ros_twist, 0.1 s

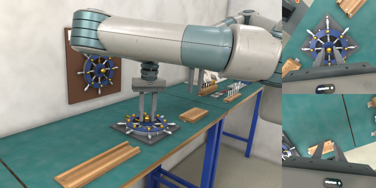R 498 -181 891, 0 0 -100, -47 -88 0, 40. L 512 166 828, 0 0 -100, 60 80 0, 35. Base. Camera -37 809 1186, 65 -71 -29, -73 -68 4

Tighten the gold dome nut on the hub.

right_twist: {linear: {x: 0.000, y: 0.000, z: 0.000}, angular: {x: 0.00, y: 0.00, z: 0.00}}
right_gripper: {position: 0.040}
left_twist: {linear: {x: -0.003, y: -0.004, z: 0.057}, angular: {x: 0.00, y: 0.00, z: 0.00}}
left_gripper: {position: 0.035}
cmd_vel: {linear: {x: 0.000, y: 0.000}, angular: {z: 0.00}}
